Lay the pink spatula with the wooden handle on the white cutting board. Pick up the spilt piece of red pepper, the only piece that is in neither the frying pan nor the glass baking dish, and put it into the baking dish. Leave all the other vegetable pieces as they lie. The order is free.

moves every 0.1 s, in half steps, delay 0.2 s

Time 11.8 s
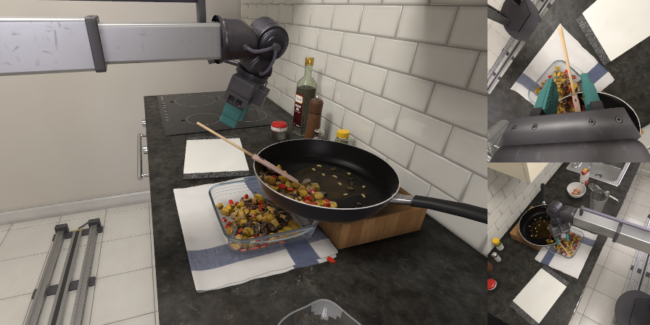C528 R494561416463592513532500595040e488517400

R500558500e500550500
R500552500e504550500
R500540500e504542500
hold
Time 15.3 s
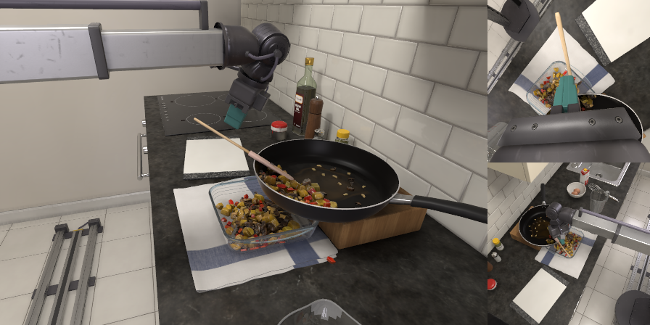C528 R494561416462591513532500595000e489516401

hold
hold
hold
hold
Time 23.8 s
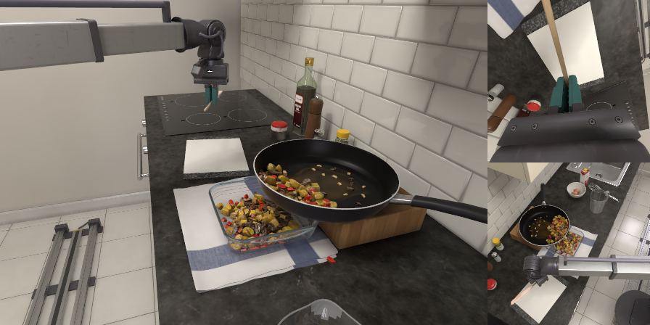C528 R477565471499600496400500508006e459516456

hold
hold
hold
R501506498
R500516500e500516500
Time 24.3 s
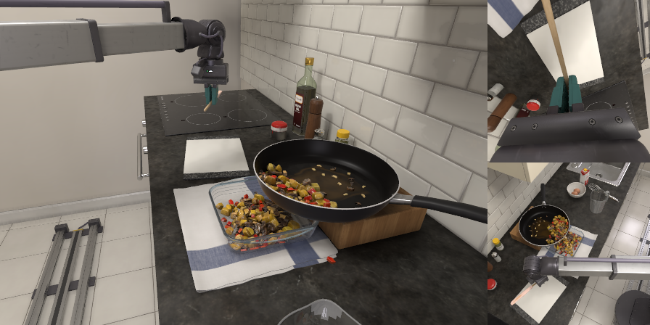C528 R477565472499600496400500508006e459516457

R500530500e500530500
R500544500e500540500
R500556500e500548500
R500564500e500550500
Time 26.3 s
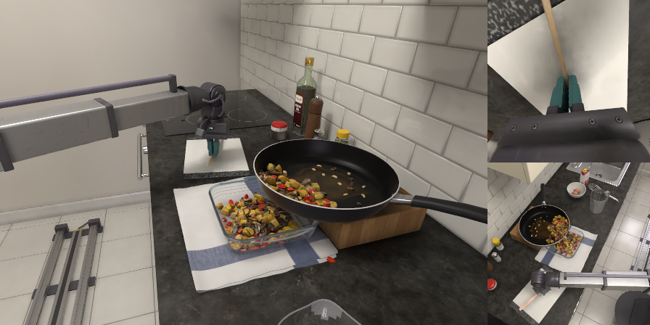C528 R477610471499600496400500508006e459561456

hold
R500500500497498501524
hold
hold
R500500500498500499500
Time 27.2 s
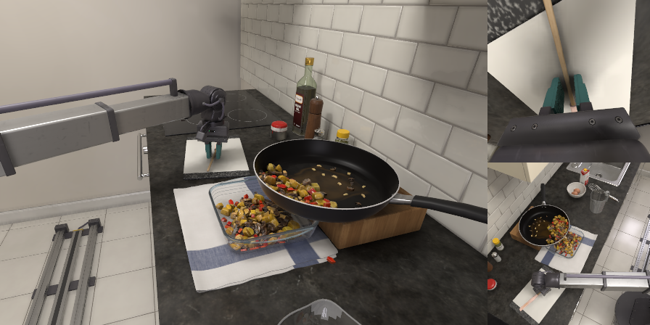C528 R477610471499600496400500507029e459562457

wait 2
R500498500
R500488500e500488500
R500470500e500470500
R500452500e500456500
R500442500e500450500
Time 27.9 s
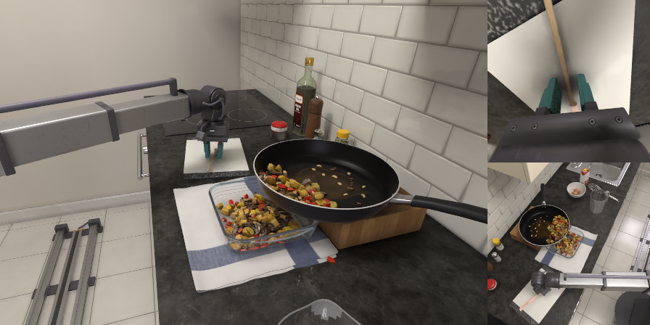C528 R477609472499600495400500507030e459559457

R500438500e500448500
R500442500e500450500
R500452500e500452500
R500470500e501470498
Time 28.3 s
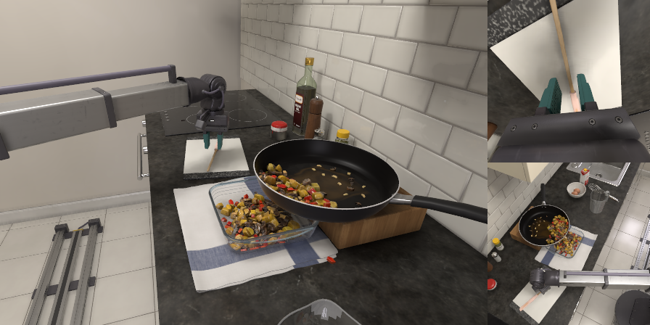C528 R477599472499600495400500507030e459549457

hold
hold
R498502473503498499500
R497500445504494500500
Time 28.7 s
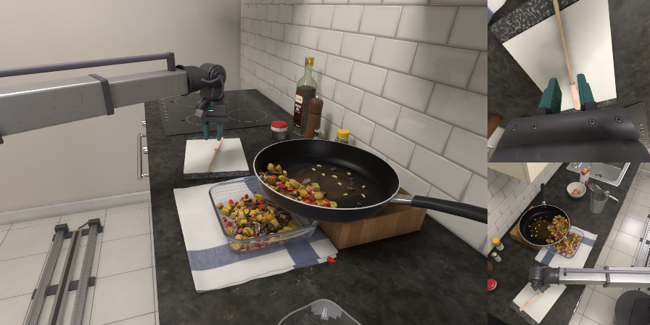C528 R477594471499600496400500507030e459545457

R496500412509490499500
R495500396511488500500
R498500384511488500500
R503500384511488500500
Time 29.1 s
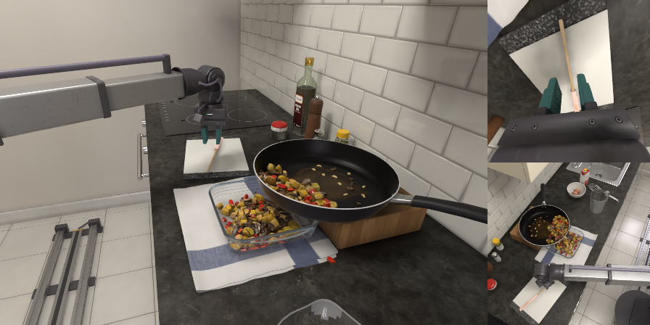C528 R476594460500600499400500503030e457545441

R507500384511488500500
R509500385511488500500
R513498384511488500500
R518498384511488500500
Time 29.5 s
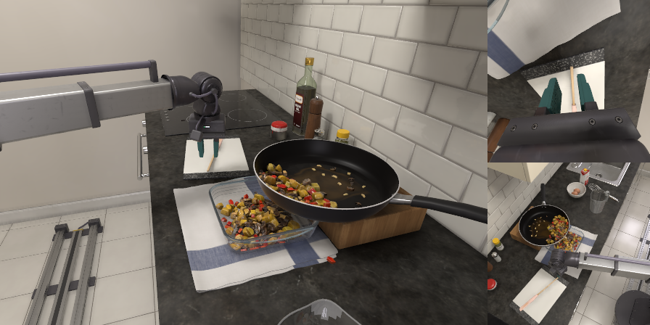C528 R477594438499600507400500494030e456545418

R522498386510488502500
R525498387510488502500
R530498391510488502500
R535496391510486502500
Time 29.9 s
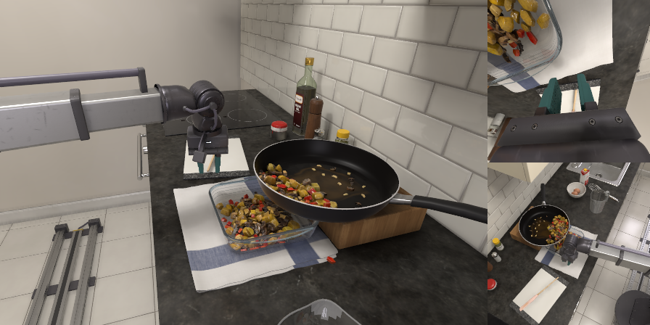C528 R480594416498599515401500486030e459546395

R541496391508486501500
R546496394510488502500
R554496397510488502500
R559496401510488502500
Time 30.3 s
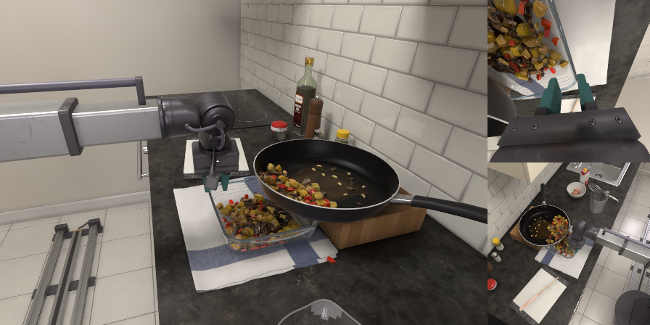C528 R487593394495598521403500477030e467545375

R566496404510488502500
R571496408509488504500
R577496415509488504500
R582496422509488504500
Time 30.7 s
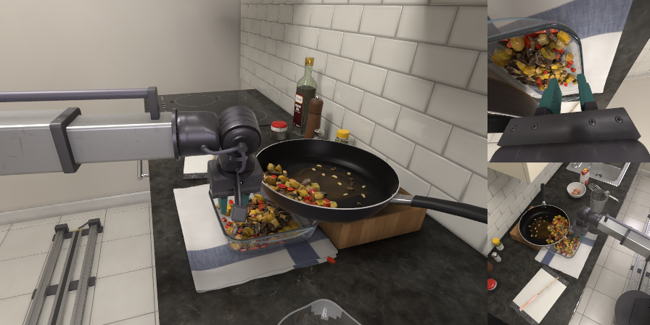C528 R498592375491596528405500469030e480545356

R590494429509488504500
R595494438509488504500
R601492445509488504500
R603494454509488504540
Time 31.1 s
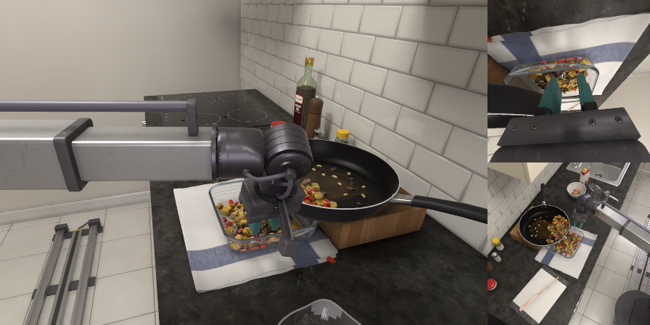C528 R515591360486593533408500462030e499545342

R599494465509488504540
R588494476507490503540
R566496486506492502540
R542498493504496502540
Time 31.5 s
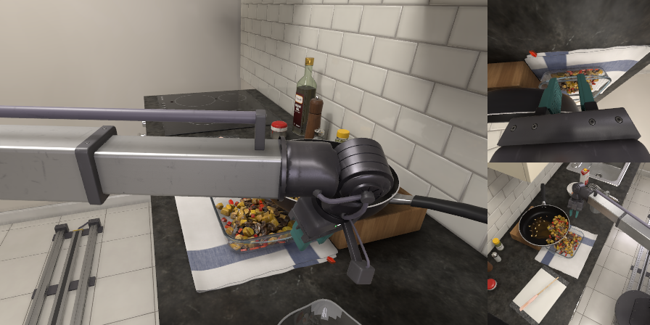C528 R534590352481591538411500454030e521545334

R520498498502498501540
R507500499502500501540
R500500500500500500533
hold
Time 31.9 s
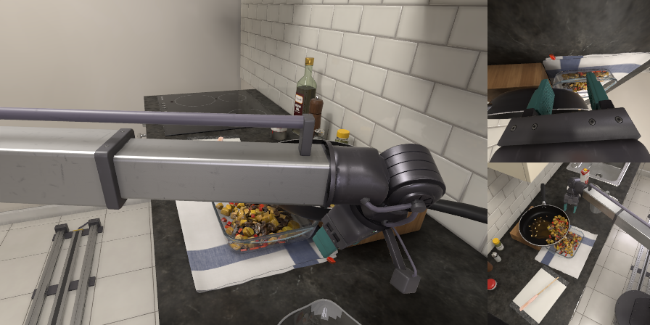C528 R542589350478589539413500452065e527545332

hold
hold
hold
R500502500
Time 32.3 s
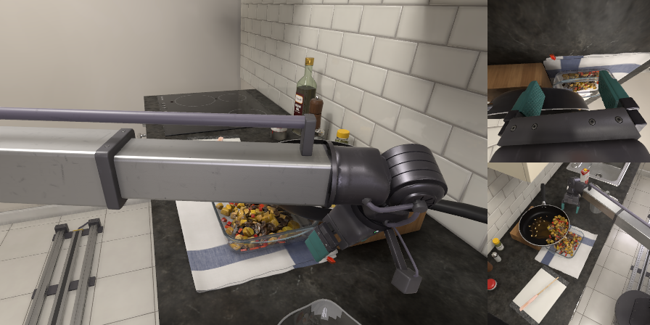C528 R541589350478590539412500452094e527545333

R500510500e500510500
R500524500e500524500
R500542500e499538502
R500558500e498548504
R500564500e498552504
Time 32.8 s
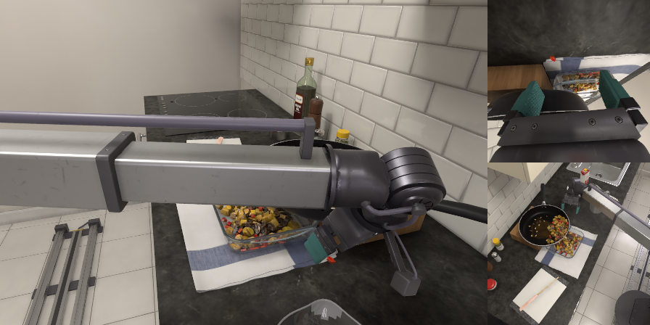C528 R541592350478590539412500452094e527549333

R500562500e498550504
R500560500e499550502
R500558500e500550500
R500548500e503550497
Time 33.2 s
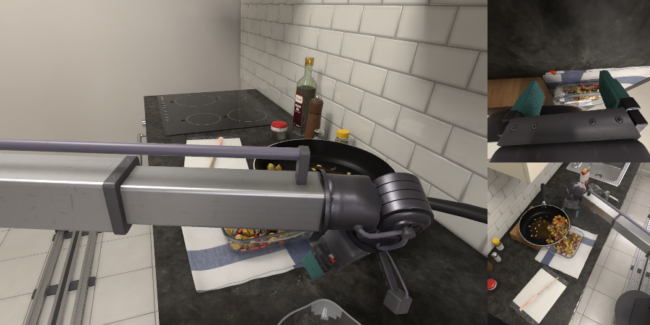C528 R541602350479590538412500452094e527559333

R500530500e504532495
hold
hold
R500498500
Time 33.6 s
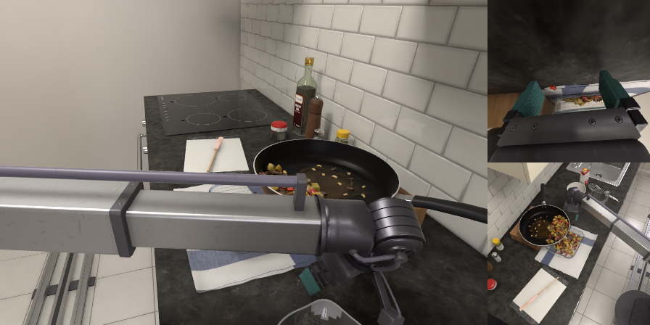C528 R541610350478590539412500452094e527566333

hold
R500502500
R500506500
R500508500
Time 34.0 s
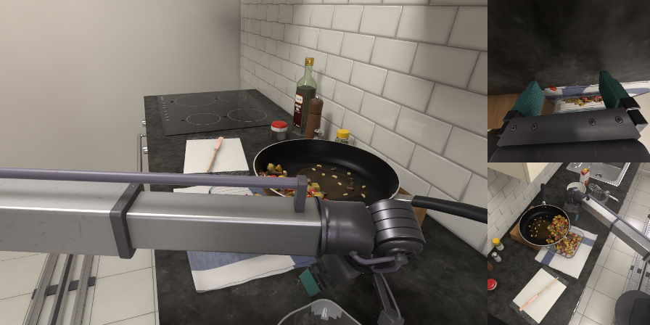C528 R541610350478590539412500452094e527566333

R500508500
R500508500
R500510500
R500500500e500500500
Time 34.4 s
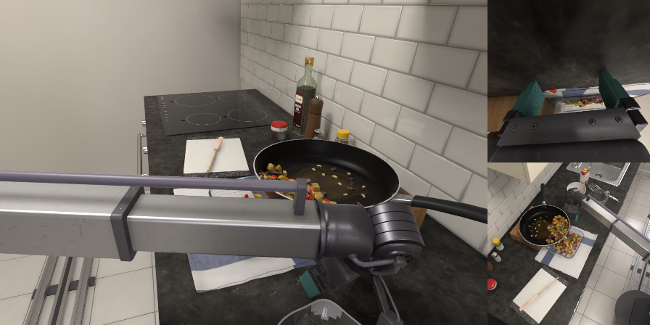C528 R541611350478590539412500452094e527568333

hold
hold
hold
hold
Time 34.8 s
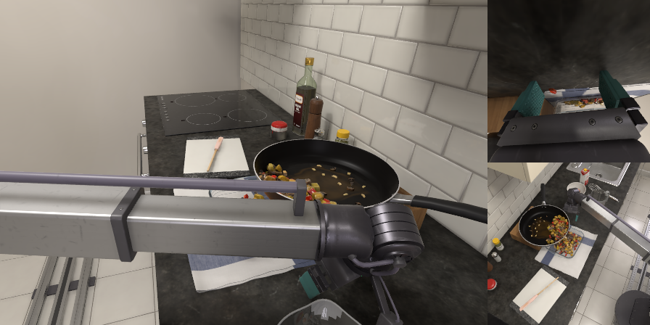C528 R541611350478590539412500452094e527568333

hold
R498498504504500502500
R495496511506500502500
R489496521
R481498529
R480500533
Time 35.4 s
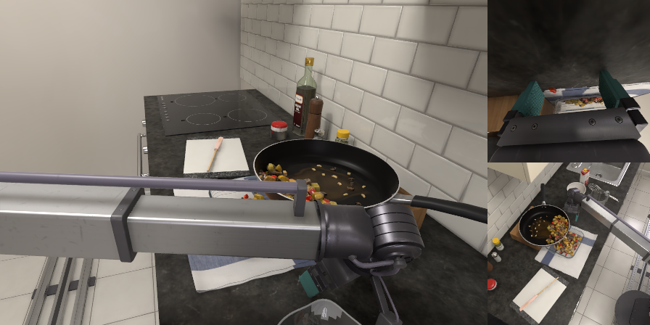C528 R541611352478589541412500452094e526568333

R481500531
R485500526
R490500520
R493500512
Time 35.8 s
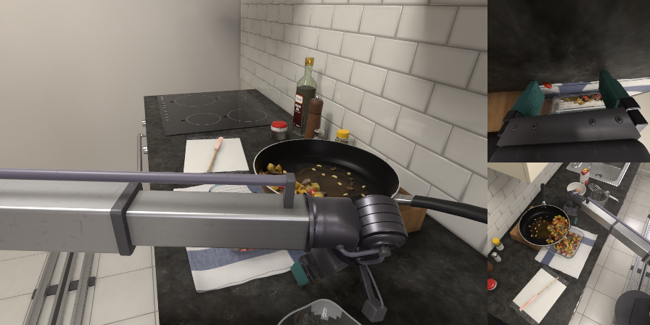C528 R537611358478588541412500452094e523568339

R495500507
R495500502
R494500498500500500492
R490500492
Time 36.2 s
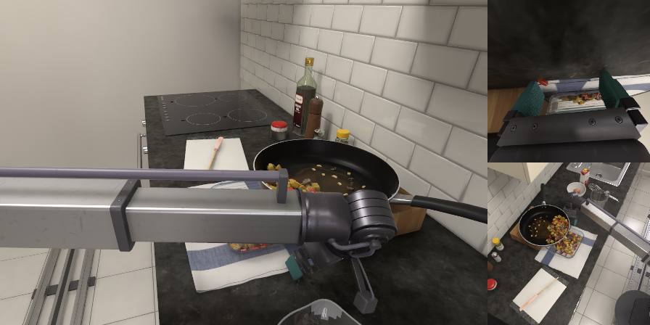C528 R536611360478588541412500452094e522568340

R488500488500500500482
R484500487
R482500486500500500480
R480500485
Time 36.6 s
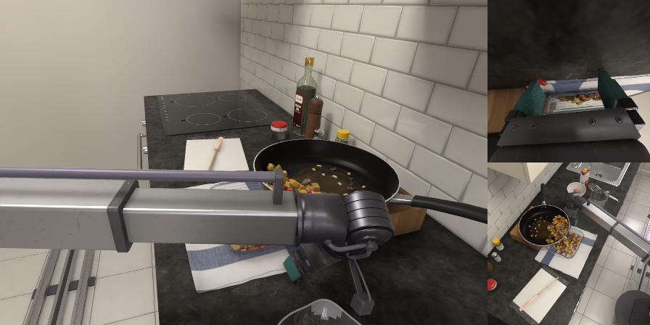C528 R534611358478588541412500452082e519568338

R480500485500500500488
R482500486
R481500483500500500487
R483500484
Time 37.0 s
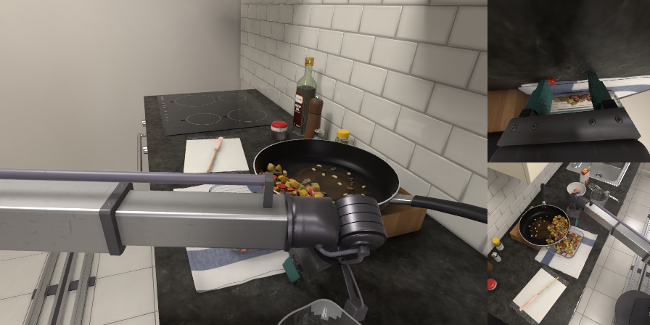C528 R530611356478588541412500452056e516568336

R482500486500500500487
R487500490
R490500494
R495500496
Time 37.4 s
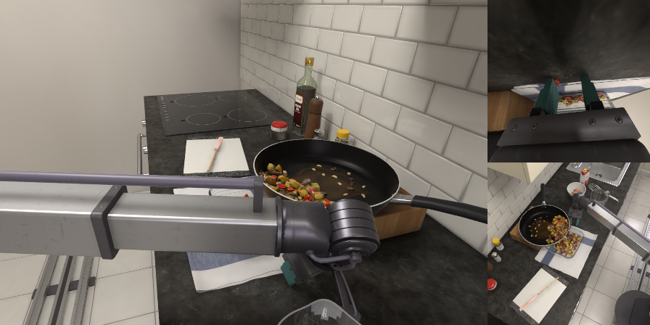C528 R527611353478588541412501452034e512568334

hold
hold
hold
R500496500
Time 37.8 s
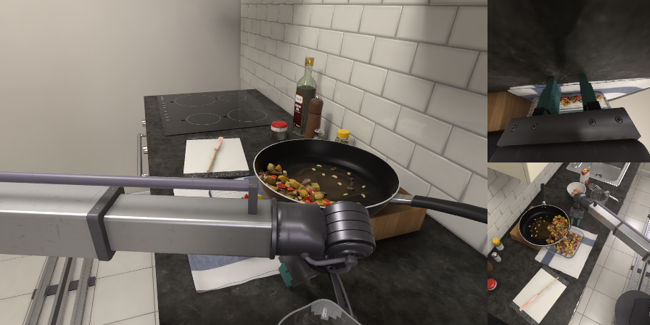C528 R526611352478588541412501452034e512568333

R500486500e502486501
R500478500e502478501
R500478500e502478501
hold
R500496500
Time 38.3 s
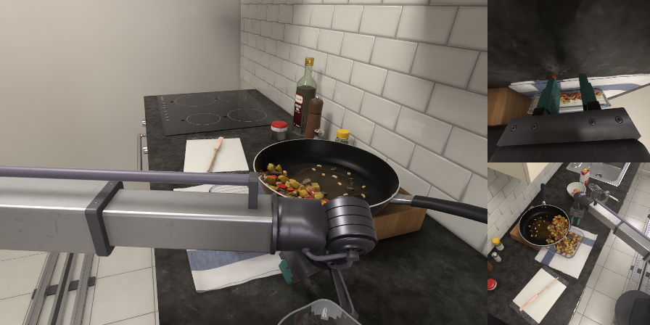C528 R526607352478588541412500452034e512564333

hold
hold
R504504502494506498500
R510510502487512495500
R516514504480520492500
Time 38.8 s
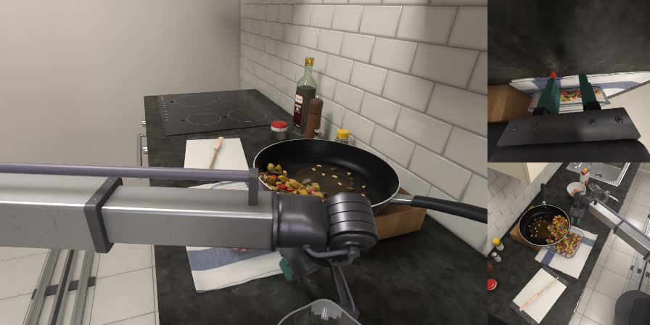C528 R526607352479589541412500453034e512564333

R518516503476524490500
R519516501472526488500
R515516500472528490500
R513514499471528492500
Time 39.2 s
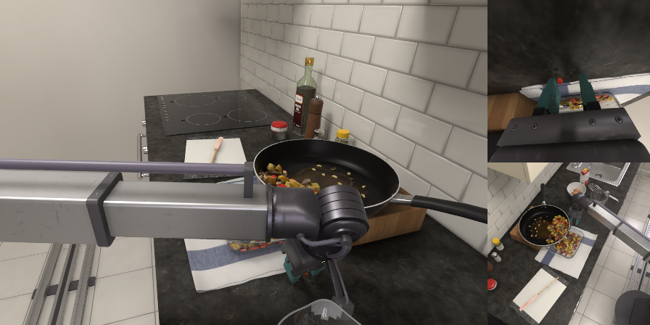C528 R529610353489595529406500466034e510564339

R509510499471526492493
R507508499473524493500
R505504498476522494500
R503502499482516497500
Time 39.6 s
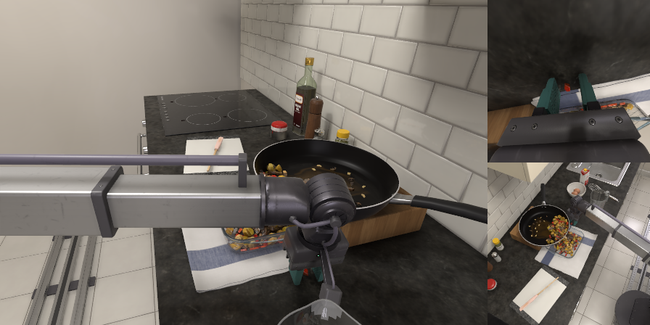C528 R531612352498599511401500483034e507564346

R503500499489510500500
hold
R500500500498502499500
hold
